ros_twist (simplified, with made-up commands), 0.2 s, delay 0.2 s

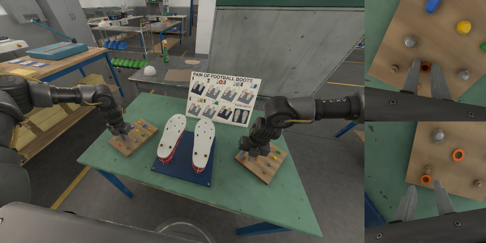R 470 -239 58, 0 0 -100, -18 -98 0, 29. L 500 407 30, 0 0 -100, -11 -99 0, 18. Base. Camera 131 13 593, 70 12 -71, 16 -99 0

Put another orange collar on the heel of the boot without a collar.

right_twist: {linear: {x: 0.000, y: 0.000, z: 0.000}, angular: {x: 0.00, y: 0.00, z: 0.00}}
right_gripper: {position: 0.029}
left_twist: {linear: {x: -0.002, y: -0.006, z: 0.142}, angular: {x: 0.00, y: 0.00, z: 0.00}}
left_gripper: {position: 0.000}
cmd_vel: {linear: {x: 0.000, y: 0.000}, angular: {z: 0.00}}
